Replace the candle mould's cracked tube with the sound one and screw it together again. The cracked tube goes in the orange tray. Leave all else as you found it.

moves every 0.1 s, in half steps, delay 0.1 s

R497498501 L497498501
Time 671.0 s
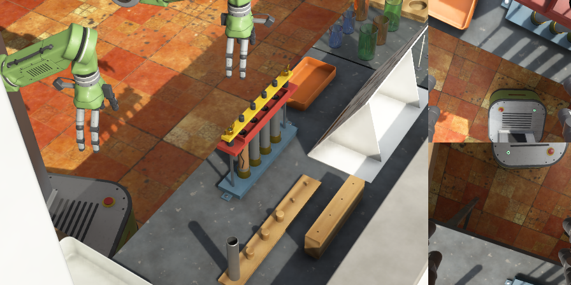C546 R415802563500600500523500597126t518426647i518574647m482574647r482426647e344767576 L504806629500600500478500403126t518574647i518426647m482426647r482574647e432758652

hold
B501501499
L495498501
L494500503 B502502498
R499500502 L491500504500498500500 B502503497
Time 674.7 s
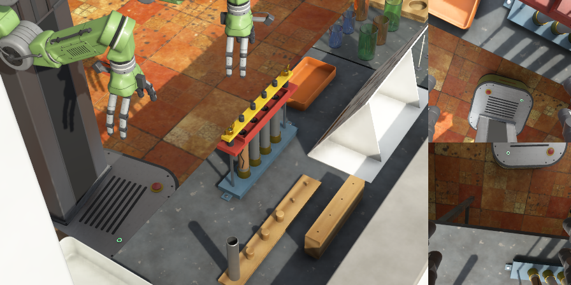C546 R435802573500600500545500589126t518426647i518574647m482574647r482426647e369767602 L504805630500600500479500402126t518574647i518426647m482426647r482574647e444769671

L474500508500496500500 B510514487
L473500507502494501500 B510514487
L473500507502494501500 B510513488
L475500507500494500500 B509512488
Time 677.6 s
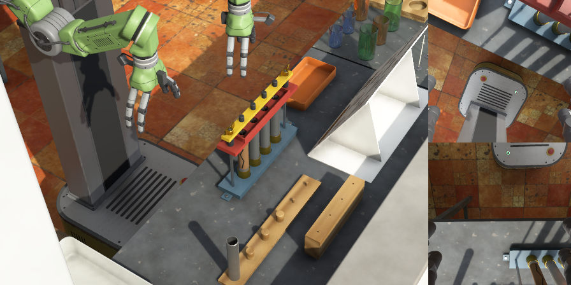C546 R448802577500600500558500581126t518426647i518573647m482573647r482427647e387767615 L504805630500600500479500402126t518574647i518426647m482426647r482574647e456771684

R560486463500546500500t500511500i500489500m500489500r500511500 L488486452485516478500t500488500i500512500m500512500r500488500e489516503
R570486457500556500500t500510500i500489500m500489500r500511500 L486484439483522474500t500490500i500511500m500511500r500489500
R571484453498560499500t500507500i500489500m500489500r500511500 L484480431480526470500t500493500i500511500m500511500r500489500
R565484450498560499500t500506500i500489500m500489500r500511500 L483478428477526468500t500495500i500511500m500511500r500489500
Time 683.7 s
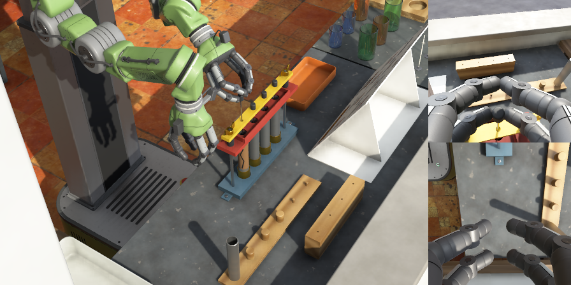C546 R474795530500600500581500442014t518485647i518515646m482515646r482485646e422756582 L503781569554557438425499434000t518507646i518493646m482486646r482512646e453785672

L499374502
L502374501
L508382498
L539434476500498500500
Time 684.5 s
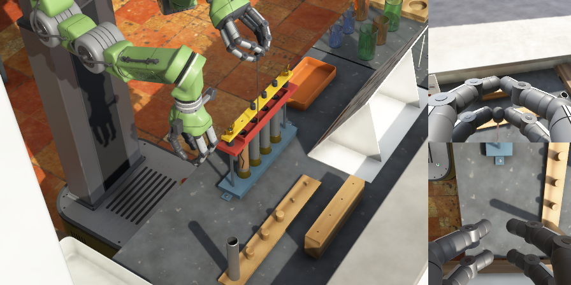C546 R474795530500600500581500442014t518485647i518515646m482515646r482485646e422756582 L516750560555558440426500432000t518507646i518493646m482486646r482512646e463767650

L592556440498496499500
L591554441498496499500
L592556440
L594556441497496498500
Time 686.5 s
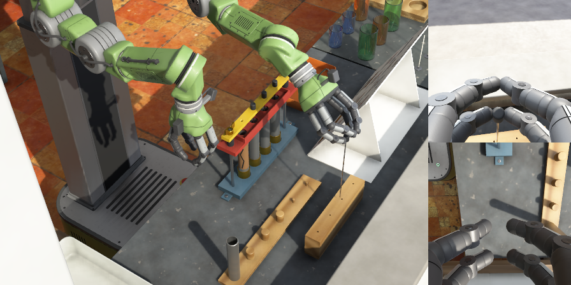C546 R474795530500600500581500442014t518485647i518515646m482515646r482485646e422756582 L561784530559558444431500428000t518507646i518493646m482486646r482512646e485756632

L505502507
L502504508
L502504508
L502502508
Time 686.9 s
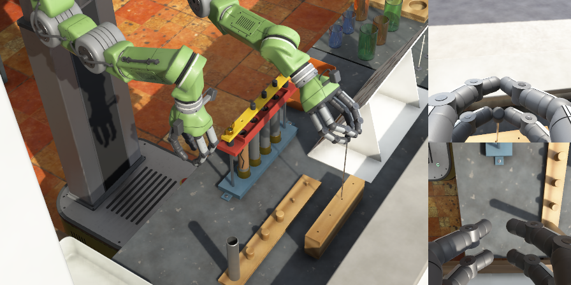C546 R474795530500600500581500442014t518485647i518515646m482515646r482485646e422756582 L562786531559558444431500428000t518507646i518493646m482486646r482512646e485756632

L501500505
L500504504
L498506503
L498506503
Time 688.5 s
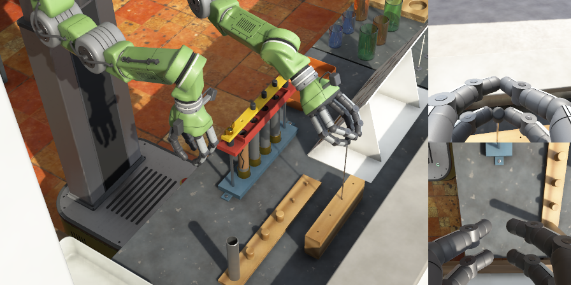C546 R474795530500600500581500442014t518485647i518515646m482515646r482485646e422756582 L563788531559558444431500428000t518507646i518493646m482486646r482512646e485757633

L500530504
L501550503
L502556501
L499552502
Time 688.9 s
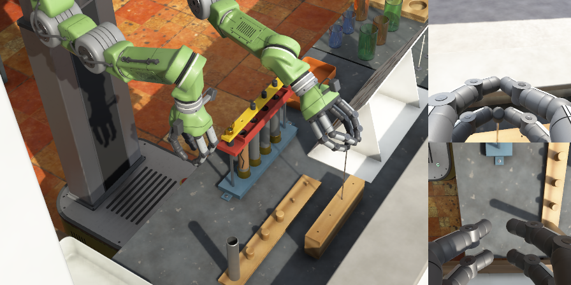C546 R474795530500600500581500442014t518485647i518515646m482515646r482485646e422756582 L563794531559558444431500428000t518507646i518493646m482486646r482512646e485758633

L498538503
L498518503
hold
hold
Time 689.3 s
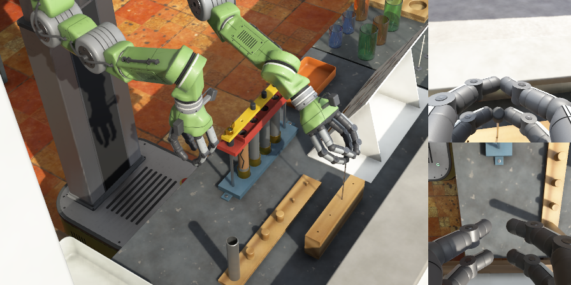C546 R474795530500600500581500442014t518485647i518515646m482515646r482485646e422756582 L563803531559558444431500428000t518507646i518493646m482486646r482512646e485759632

hold
Li500503499m500504499
L500498504501500498500t500502500i500499499m500502499r500499499
Lt500509500i500491500m500497500r500504500
L497494505499500502500t500513501i500487501m500494501r500508501
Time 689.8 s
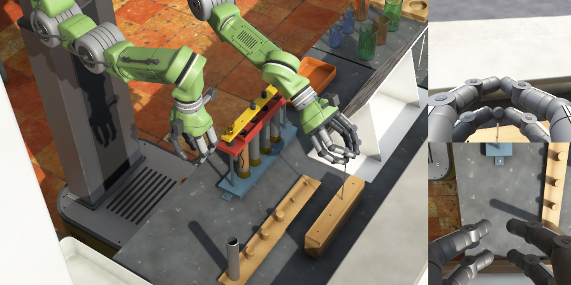C546 R474795530500600500581500442014t518485647i518515646m482515646r482485646e422756582 L563803531559558444431500428000t518507646i518493646m482486646r482512646e485759632

L487484515t500511501i500488502m500493501r500508501
L475474527i500493500m500496500
L468472532i500497500m500498500
L473472528r500501500
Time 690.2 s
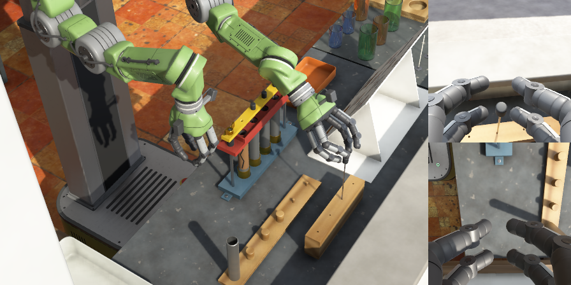C546 R474795530500600501581500442014t518485647i518515646m482515646r482485646e422756582 L560800533559558444431499428024t518520647i518481647m482480647r482520647e483763635

L483484518i500499500
hold
hold
L502498501
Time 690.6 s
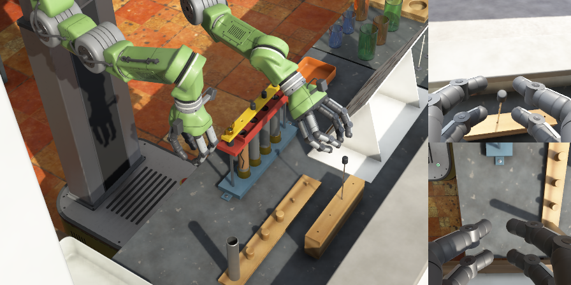C546 R474795530500600500581500442014t518485647i518515646m482515646r482485646e422756582 L557797537559558443431499428025t518521647i518479646m482479647r482521647e480767639

Rt500503500i500498500m500498500r500502500 L499496506499498502500t500496500i500502500m500503500r500496500
Rt500504499i500495499m500495499r500505499 L491490525499492511500t500494500i500505500m500505500r500494500
Rt500513494i500482492m500482492r500518492 L480486546497482521500t500494500m500505500r500494500
Rt500502500i500498500m500498500r500502500 L471480571497470533500t500495500i500505500m500505500r500494500
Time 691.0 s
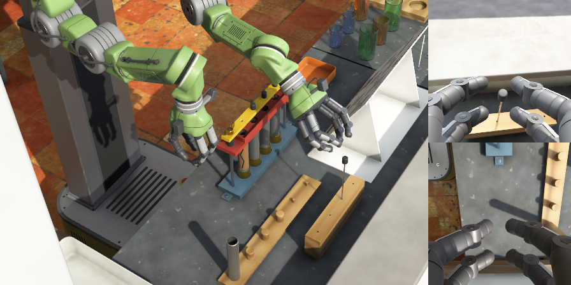C546 R474795530500600501581500442010t518487646i518513646m482513646r482487646e422756582 L556796538558560445433497426020t518517647i518481646m482481647r482518647e480767640

Rt500508497i500489495m500489495r500511495 L463476589496462544500i500505500m500505500
Rt500495502i500506503m500506503r500494503 L461474597496456548500t500496499i500504499m500505499r500495498
R500498504t500495502m500505503r500495503 L462478598497454549500t500490496i500513495m500514495r500486494
R506498513 L466482596500452548500t500501500i500501500m500501500r500499500
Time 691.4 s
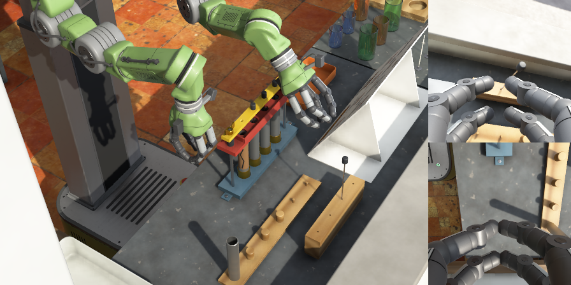C546 R474795530500600501581500442000t518492645i518506644m482507644r482493644e422756582 L549792555552573456456479413009t518512647i518487646m482487647r482512647e477770646

R516498525e506494510 L468488592501450547500t500503501r500504502e506486506
R527498538m500501500r500499500 L471492592500448544500e510492515
R534498549 L474496591501446542500i500498501
R540498559e513496521 L477502588504446541500r500501500e510492506
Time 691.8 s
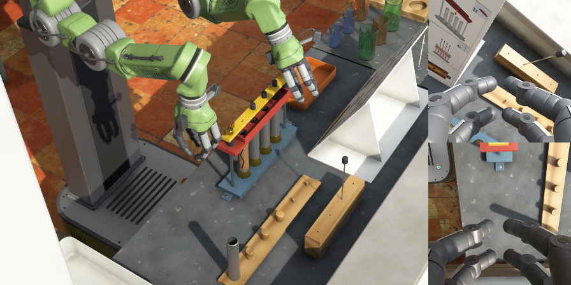C546 R477795534500600500581500442008t518488647i518512646m482512647r482489647e423755584 L542790574539587470497469405007t518511646i518489646m482489646r482511646e478769650

R542496563 L480502588505444540500m500499500
R544498564500500500500 L481506586506444538500
R542498563 L482510584508442534500
R538498558500500500500 L484512581511442534500
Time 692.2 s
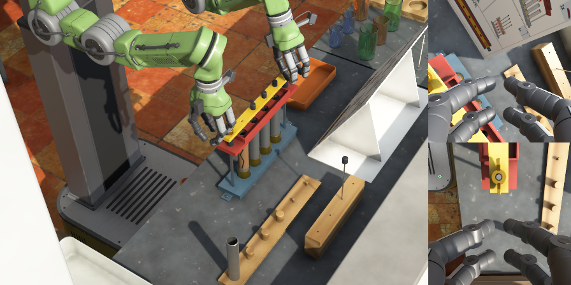C546 R486795547500600500581500442008t518488647i518512646m482512647r482488647e425755589 L537791592522596484541476412008t518511646i518488646m482488646r482512646e480768655

R532498548 L485514579513442533500
R525498537 L488512569513450526500
R516498528 L489510556512462519500
R507498516 L493506533507478511500
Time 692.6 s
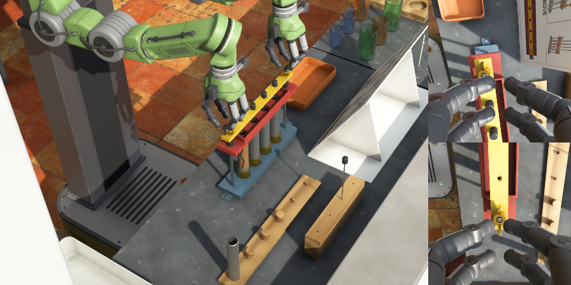C546 R494795557499600500581500442008t518488647i518512646m482512647r482488647e429755592 L533794608505600496575494434008t518511646i518488646m482488646r482512646e481763660

L495502513504492505500
hold
hold
hold
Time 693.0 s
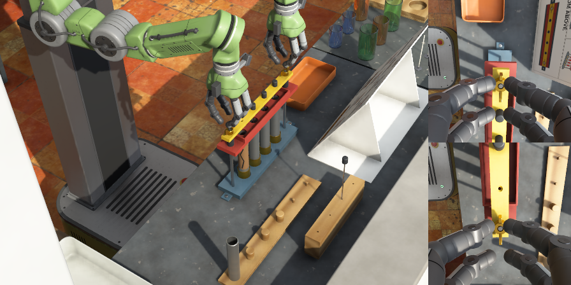C546 R495795559499600500581501442008t518488647i518512646m482512647r482488647e429755593 L532795612500600500581500442008t518511646i518488646m482488646r482512646e480760662

hold
hold
R497498501 L497500501
hold
hold
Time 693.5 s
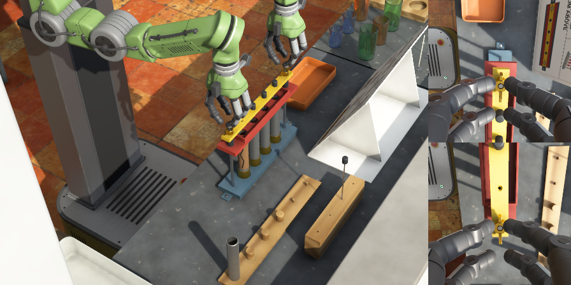C546 R495795559499600500581500442008t518488647i518512646m482512647r482488647e429755593 L532795612500600500581500442008t518511646i518488646m482488646r482512646e480760662

hold
R499508502 L500508500500498500500
R499518502 L500518500
R499526502e499512502 L500524500e501514498
R499526502e497508501 L500522500e500510500
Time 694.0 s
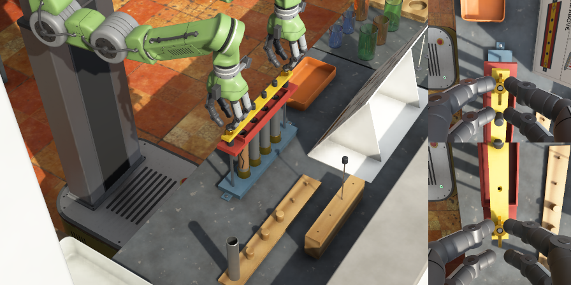C546 R495797559499600500581501442008t518488647i518512646m482512647r482488647e429757593 L532798612500600500582500442008t518511646i518488646m482488646r482512646e480762662

R499522502e497508501 L499522502e499508502
R497518501498492499500 L498518503500492500500e499508502
R497510501500454500500e500508500 L498510503500456500500e499498502
R497504501500414500500e504506498 L497502501500418500500e499488502
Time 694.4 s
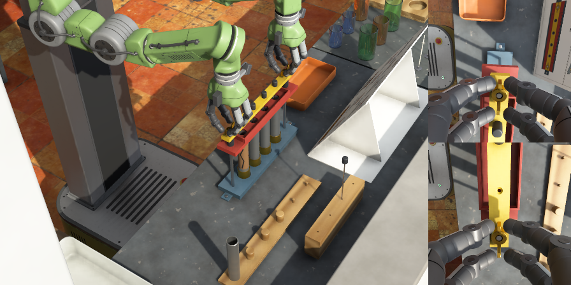C546 R495802559500600500584500446008t518488647i518512646m482512647r482488647e428759593 L533802612499600500585501447008t518511646i518488646m482488646r482512646e480764662

R500498500500392500500 L497498501500398500500
R499500502500388500500 L497500501500392500500
R499500502500388500500r500503499 L499500502500392500500
R497498501500388500500i500497500r500504499 L499498502500392500500m500502499
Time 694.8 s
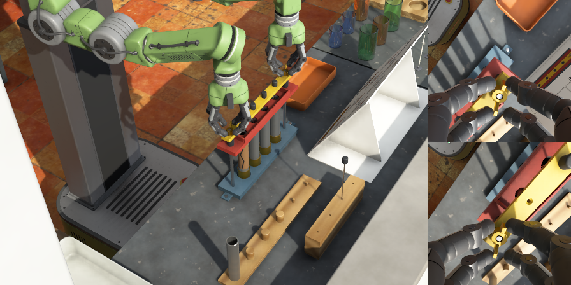C546 R495802559500600500598501519010t518488647i518514647m482512647r482485647e428758593 L533802612499600500599501516009t518513647i518488646m482486647r482512646e480764663

R497498501500388500500 L499498502500392500500m500503499
R497498501502388501500i500496499r500504499 L497498501500392500500t500498499
R499500502502388501500r500504499 L497498501500392500500
R499498502500388500500i500496499 L499498502500392500500t500498499m500504499
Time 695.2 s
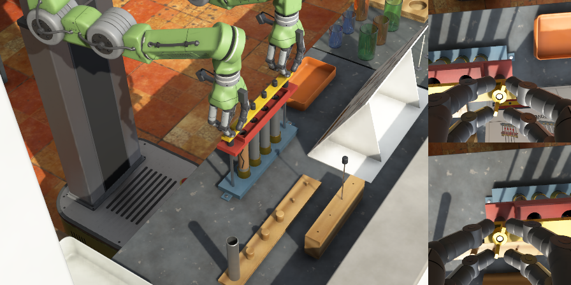C546 R495802558499600500554500584010t518488647i518514647m482512647r482487647e427754593 L533802612500600500559501581009t518513647i518488646m482487647r482512646e481767662

R496498502500386500500i500496499e500500500 L499498502500392500500
R497498501500386500500i500496499r500503499 L497498501500392500500
R497498501500388500500i500496498e503504499 L497498501502394501500
R499498502500388500500 L499498502500392500500
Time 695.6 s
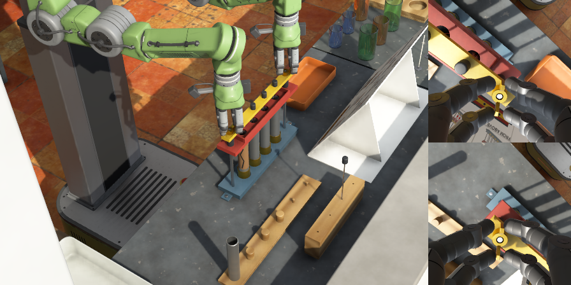C546 R495802559499600500476500597009t518488647i518512647m482512647r482488647e427753594 L533802612500600500486500599008t518512646i518488646m482488647r482512646e481768662

R499498502500388500500e503502499 L499498502500392500500t500498500
R499498502500386500500r500502499 L497498501500392500500
R497498501500386500500e501500498 L497498501500392500500
R497498501500388500500e504504498 L499498502500400500500
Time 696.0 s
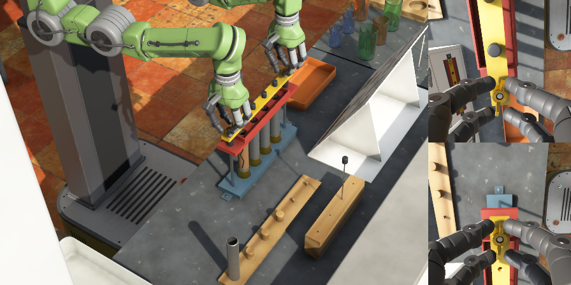C546 R495802559499600500413500550008t518488647i518511646m482512647r482489646e427752594 L533802612499600500421500561008t518512647i518488646m482488646r482512646e481767662

R497498501500388500500r500501499e504506498 L499498502500434500500
R500498500500388500500 Lm500502500
R499498502502388501500
R499498502502394501500i500498500
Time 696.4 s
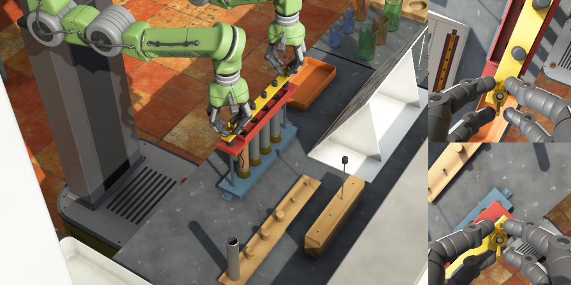C546 R495802559499600499404499472008t518488647i518511646m482512647r482489646e427753594 L533802612499600500404499526008t518512647i518488646m482489647r482512646e481767662

R499498502501432498500r500501500
R497498501501472498500i500498500
hold
R499498502500500500500i500499499 Lt500499499m500501499
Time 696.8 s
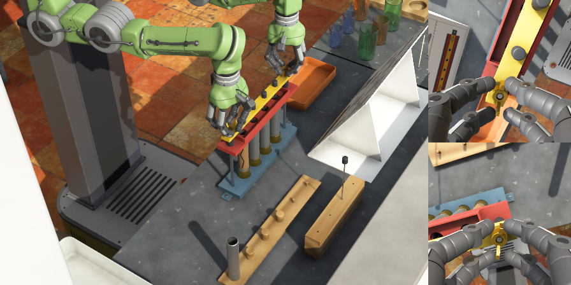C546 R495802559500600500423500436008t518488647i518511647m482512647r482488646e427750594 L533802612499600500404500527008t518512647i518488646m482489647r482512646e481767662

R499496502 L499496502
R498480503 L499480502
R496464502500510500500e506500497 L499464502501508498500
R496470502500548500500e510520494 L498470503501546498500m500499500
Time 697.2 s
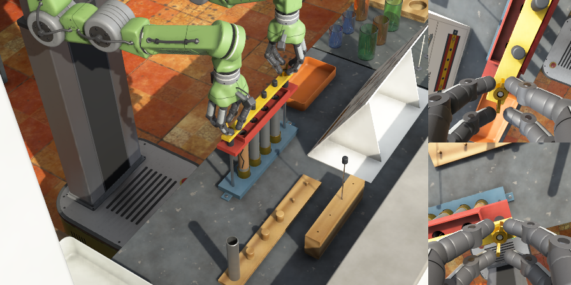C546 R495800559500600500423500437008t518488647i518512646m482512647r482489646e427749594 L533800612500600500404500527008t518512646i518488646m482489646r482512646e481766662

R497488501500588500500i500500501r500499500 L496488502500588500500
R499500502500610500500 L497500501500610500500t500501500
R500500500499616502500i500501500 L500498500500614500500
R499500502499616502500 L499500502502616501500
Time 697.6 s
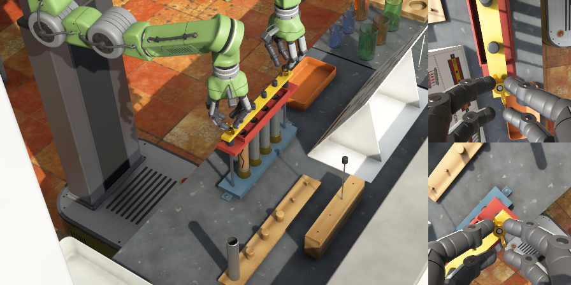C546 R495797559500600500400500494008t518488647i518511647m482512647r482488646e428754593 L533797612500600500438500578008t518512646i518488646m482488646r482512646e480761662

R499498502498616499500 L499498502500616500500
R498498503498614499500 L497498501500616500500
R496498502500614500500 L496498502500616500500
R497500501500616500500 L496500502500616500500
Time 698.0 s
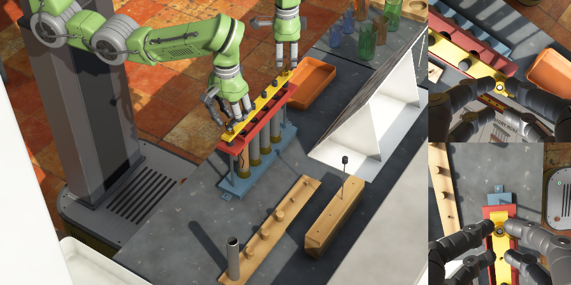C546 R495797559500600500428500570008t518488647i518512646m482512647r482488646e429758593 L533797612500600500516500599008t518512646i518488646m482488646r482512646e479757663

R498500499500616500500 L499500502500614500500
R500498500500616500500 L500498500500616500500e499468502
R499498502500616500500 L499498502502616501500e500478500
R499498502500616500500 L497498501500616500500
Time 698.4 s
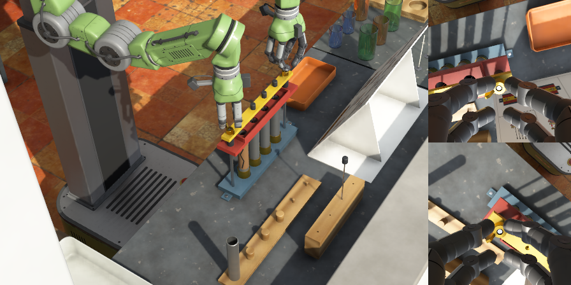C546 R495797559500600500504500600008t518488647i518512646m482512647r482488646e431762592 L533797612500600500584500554008t518512646i518488646m482488646r482512646e478752664

R496500502500614500500 L496500502500616500500e501500498
R497498501498614499500 L497498501500616500500e503502499
R497502501500608500500 L499502502500608500500
R499518502500570500500 L499518502500568500500
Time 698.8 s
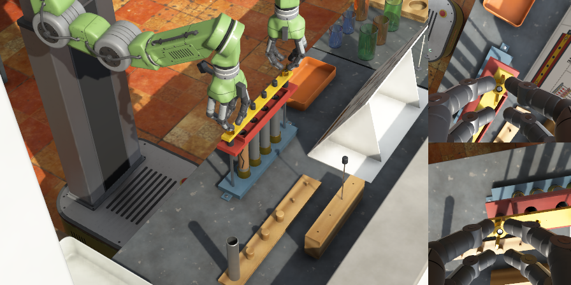C546 R495797559500600499576500565008t518488647i518512646m482512647r482488646e431763592 L533797612500600500597500475008t518512646i518488646m482488646r482512646e478751664

R499532502500520500500 L499532502500518500500
R499526502500458500500 L497528501500458500500
R497508501500412500500 L497508501498412499500
R497500501500390500500 L496498502498390499500
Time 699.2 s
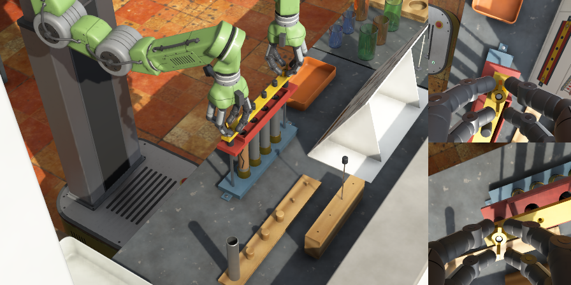C546 R495802559500600500576500565008t518488647i518512646m482512647r482488646e431766592 L533802612500600500597501476008t518512646i518488646m482487646r482512646e478753664

R496498502500384500500r500501500 L498498503500384500500
R497498501500384500500e498488499 L499498502500384500500t500497499i500505498m500505498r500495498e507514492
R499500502500384500500i500498500r500502500 L500498500500384500500t500492497i500511495m500512495r500489495
R499498502500384500500 L499498502500384500500t500488495i500516493m500518492r500484493
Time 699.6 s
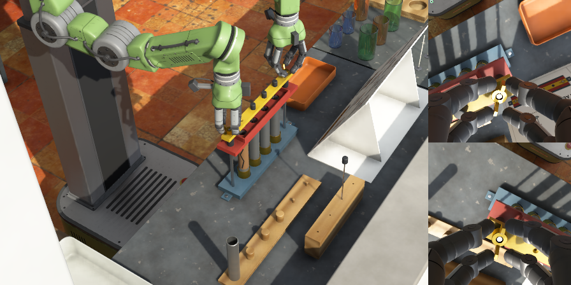C546 R495802559500600500503500600010t518488647i518514647m482512647r482486647e429763593 L533802612500600500584500555006t518512646i518491645m482487646r482510645e478758664

R497498501500384500500i500497500 L499498502500384500500t500491496i500512495
R497498501500384500500r500503499e498488499 L499496502500384500500t500494497i500508497m500511495r500493497e506512494
R497498501500384500500i500496499 L499496502500384500500t500496498i500505498m500508497r500496498e505504496
R499498502500384500500r500503499e500490500 L499498502500384500500t500498499i500502499m500505498r500498499e502500497
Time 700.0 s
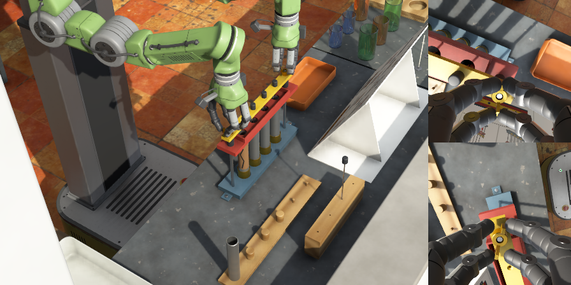C546 R495802559500600500428500569010t518488647i518513647m482512647r482487647e429760593 L533802612500600500516500599000t518510645i518494644m482490645r482506644e479761663

R499498502500384500500e501498498 L499498502501384498500t500499500i500501500m500504499r500499500e502500497
R499500502500384500500r500503499e503506499 L499498502501384498500i500501500m500503499r500499500e502502497
R499498502500386500500i500496498e503506499 L499498502500384500500e503500499
R499498502502384501500r500503499 L499498502498384499500t500499499i500499500m500502499r500499500
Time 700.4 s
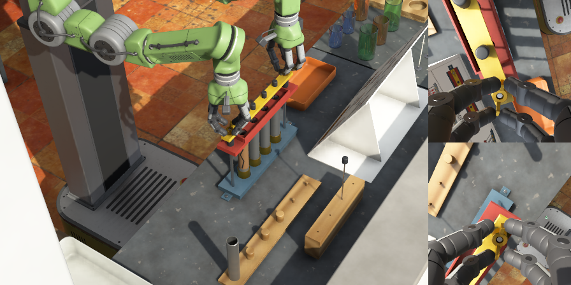C546 R495802559500600499400500494009t518488647i518512647m482512647r482488647e428759593 L533802612500600501437500578002t518511646i518493645m482489646r482507645e479762663

R499498502502392501500r500503499 L499498502500392500500t500499500i500498501m500501500r500501501
R497498501500430500500 L499498502500430500500t500500499i500497501m500499500r500502501
L499498502500472500500t500499500i500498501r500501500
Lt500499500r500501500
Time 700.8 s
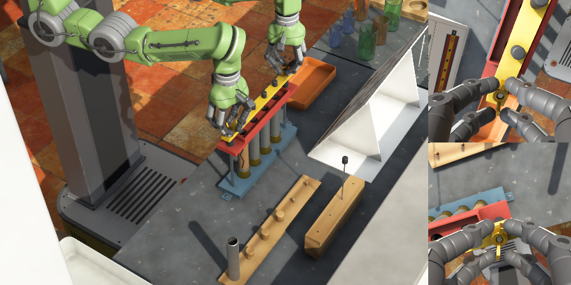C546 R495802559499600500422499437008t518488647i518511646m482512647r482488647e428757593 L533802612500600500404500527005t518512646i518491645m482489646r482508646e480764662

R499498502500500500500i500498499 Lt500497499i500503499m500505498r500498499
Re495472501 Lt500495498i500505498m500507497r500495498
Re495472501 Lt500496498i500504498m500506498r500497499
Lt500497499i500502499m500504499
